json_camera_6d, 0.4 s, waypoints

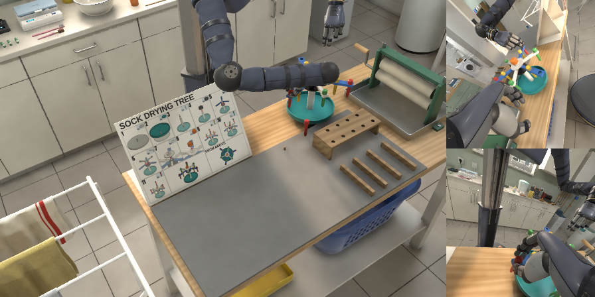R 246 -205 1522, -28 59 76, -10 -80 59, 14, tips 15 32 124, 24 60 125, 6 61 125, -11 43 56, -22 41 51. L 423 -441 1715, 5 71 71, 22 -70 68, 35, tips 15 -22 124, 23 -72 125, 6 -72 125, -10 -40 66, -21 -39 60. Base. Camera 1984, -5 -71 -71
{"right": {"position": [0.246, -0.205, 1.522], "rotation": [-0.953, -0.088, -0.289, -0.104, -0.802, 0.588], "gripper": 0.014, "thumb": [0.015, 0.032, 0.124], "index": [0.024, 0.060, 0.125], "middle": [0.006, 0.061, 0.125], "ring": [-0.011, 0.043, 0.056], "little": [-0.022, 0.041, 0.051]}, "left": {"position": [0.423, -0.441, 1.715], "rotation": [-0.974, -0.122, 0.191, 0.221, -0.697, 0.682], "gripper": 0.035, "thumb": [0.015, -0.022, 0.124], "index": [0.023, -0.072, 0.125], "middle": [0.006, -0.072, 0.125], "ring": [-0.010, -0.040, 0.066], "little": [-0.021, -0.039, 0.060]}, "base": [0.000, 0.000, 0.000]}

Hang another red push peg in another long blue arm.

{"right": {"position": [0.246, -0.212, 1.512], "rotation": [-0.953, -0.088, -0.289, -0.105, -0.802, 0.588], "gripper": 0.037, "thumb": [0.015, 0.017, 0.124], "index": [0.023, 0.076, 0.125], "middle": [0.006, 0.076, 0.125], "ring": [-0.011, 0.041, 0.060], "little": [-0.022, 0.040, 0.054]}, "left": {"position": [0.423, -0.442, 1.716], "rotation": [-0.974, -0.128, 0.185, 0.222, -0.693, 0.686], "gripper": 0.035, "thumb": [0.014, -0.021, 0.124], "index": [0.023, -0.072, 0.125], "middle": [0.006, -0.072, 0.125], "ring": [-0.010, -0.040, 0.066], "little": [-0.021, -0.039, 0.060]}, "base": [0.000, 0.000, 0.000]}
